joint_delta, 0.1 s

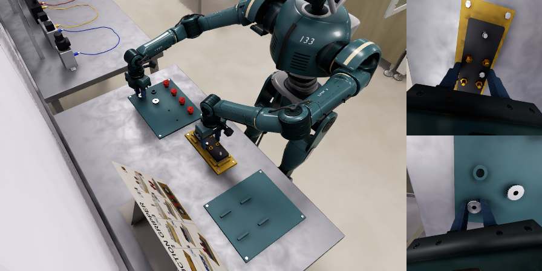R joints 55 47 -53 60 -116 87 -12, 539 -430 25, 0 -1 -100, -32 95 -1, 26. L joints 88 9 -109 83 -90 71 -16, 453 -10 52, -1 0 -100, 100 -1 -1, 56. Torso joints 453. Base. Camera 911 584 1035, -36 -51 -78, -82 58 0

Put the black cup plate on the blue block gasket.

R500500500501500500500488 L498500498502498498503487 B500500500
